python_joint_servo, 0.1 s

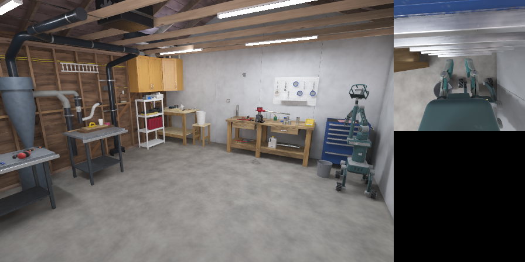R joints -24 24 109 -55 18 -107, 573 196 110, 62 1 -78, 1 -100 0, 23. Base. Camera -4021 537 932, 82 53 -24, 54 -84 -1
arm.servo_j([-0.424, 0.425, 1.910, -0.963, 0.306, -1.864])
arm.gripper.move(0.023)
base.move(0.000, 0.000, 0.000)

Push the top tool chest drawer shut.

arm.servo_j([-0.456, 0.306, 1.983, -0.822, 0.362, -1.984])
arm.gripper.move(0.056)
